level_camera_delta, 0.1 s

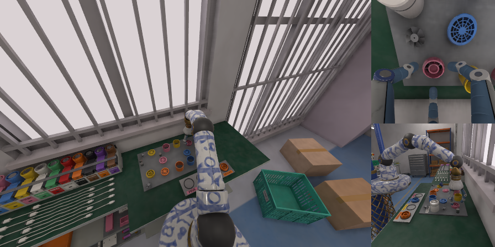R 27 743 696, 0 100 0, -100 0 10, 65, tips 0 -40 147, 35 20 147, -35 21 147. Base. Camera 1549, 0 63 77, 100 0 0

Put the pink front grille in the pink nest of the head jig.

R499507500500500500501t500500500i501500500m500500500 B500500500
